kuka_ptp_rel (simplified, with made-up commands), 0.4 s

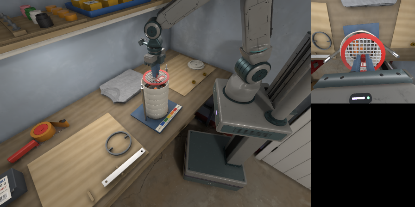R joints -21 18 -17 108 7 55 26, 512 55 298, -1 0 -100, -42 -91 0, 15. Torso joints 595. Base. Camera 368 668 736, 17 -67 -73, -98 -21 -3

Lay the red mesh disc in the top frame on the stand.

PTP_REL {A1 0.14, A2 0.61, A3 0.16, A4 0.40, A5 0.24, A6 -0.98, A7 -0.17}
GRIP(0.0)
